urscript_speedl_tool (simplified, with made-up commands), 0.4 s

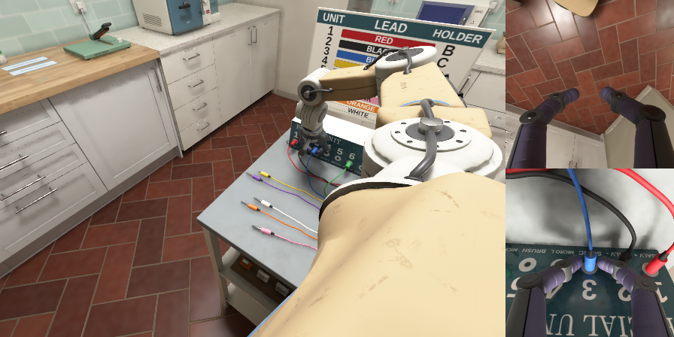R 220 540 651, 26 89 37, -82 0 57, 18, tips 0 -17 145, 0 17 146. L -421 402 -148, -9 100 0, -8 0 -100, 25, tips 0 21 146, 0 -20 147. Base. Head -55 44. Camera 589, 0 70 72, 100 0 0

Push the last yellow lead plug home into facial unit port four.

right: speedl(in_tool([0.000, 0.012, -0.088, -0.21, 0.00, -0.41]), a=5)
right: rq_move(206)
right: set_thumb([0.000, -0.003, 0.001])
right: set_index([0.000, 0.000, 0.000])
left: speedl(in_tool([0.000, 0.000, 0.000, 0.00, 0.00, 0.00]), a=5)
left: rq_move(204)
left: set_thumb([0.000, 0.000, 0.000])
left: set_index([0.000, 0.000, 0.000])
set_base([0.000, 0.000, 0.000])
set_head([0.00, 0.00])
